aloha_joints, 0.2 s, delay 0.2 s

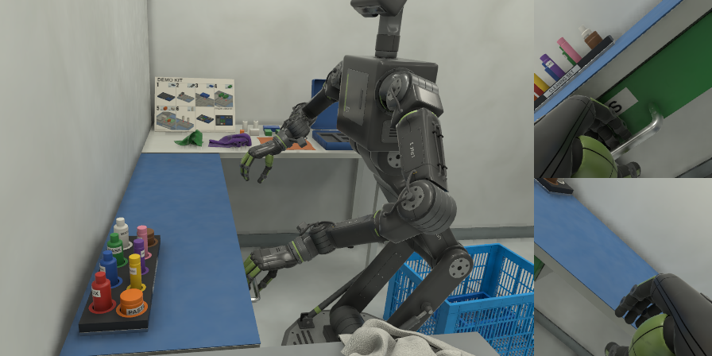R joints 21 54 -64 141 -7 -76 71, 360 -149 858, 26 3 -96, 95 13 27, 31, tips 15 24 124, 21 70 126, 4 70 125, -13 70 121, -28 73 109. L joints 19 55 -75 104 -40 -50 108, 420 251 706, 41 0 -91, -91 1 -41, 20, tips 15 -26 125, 21 -68 125, 4 -55 123, -13 -66 122, -28 -70 109. Torso joints 430. Base. Camera 575 1207 1321, -18 -93 -32, -98 17 5
[0.328, 0.964, -1.304, 1.816, -0.698, -0.875, 1.883, 0.21, 0.015, -0.026, 0.125, 0.021, -0.068, 0.125, 0.004, -0.055, 0.123, -0.013, -0.066, 0.122, -0.028, -0.070, 0.109, 0.374, 0.939, -1.114, 2.453, -0.128, -1.318, 1.236, 0.33, 0.015, 0.024, 0.124, 0.021, 0.070, 0.126, 0.004, 0.070, 0.125, -0.013, 0.070, 0.121, -0.028, 0.073, 0.109, 0.430, 0.000, 0.000, 0.000]

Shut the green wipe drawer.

[0.327, 0.972, -1.299, 1.834, -0.690, -0.881, 1.869, 0.38, 0.015, -0.024, 0.125, 0.021, -0.070, 0.125, 0.005, -0.082, 0.124, -0.012, -0.072, 0.122, -0.027, -0.073, 0.110, 0.375, 0.940, -1.114, 2.452, -0.126, -1.317, 1.236, 0.33, 0.015, 0.024, 0.124, 0.021, 0.070, 0.126, 0.004, 0.070, 0.125, -0.013, 0.070, 0.121, -0.028, 0.073, 0.109, 0.431, 0.000, 0.000, 0.000]
